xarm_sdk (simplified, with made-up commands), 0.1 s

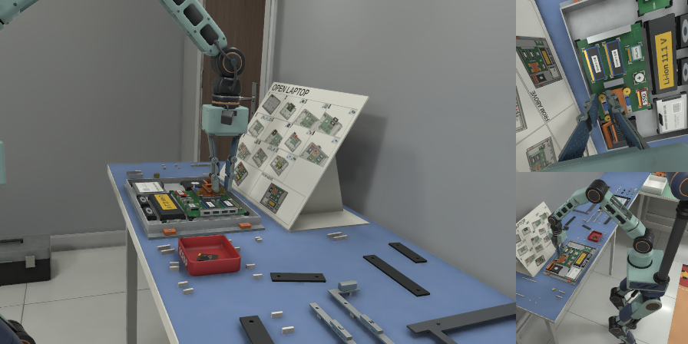R 554 -138 43, 0 0 -100, -95 31 0, 18. Base. Camera -89 -987 329, 65 73 -23, 76 -65 7
arm.set_servo_cartesian([553.7, -137.7, 42.8, -179.8, 0.0, -108.2])
arm.set_gripper_position(111)
base.move(0.0, 0.0, 0.0)

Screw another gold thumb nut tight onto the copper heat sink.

arm.set_servo_cartesian([553.5, -138.1, 42.8, -179.8, 0.0, -108.0])
arm.set_gripper_position(177)
base.move(-0.1, -0.1, 0.0)
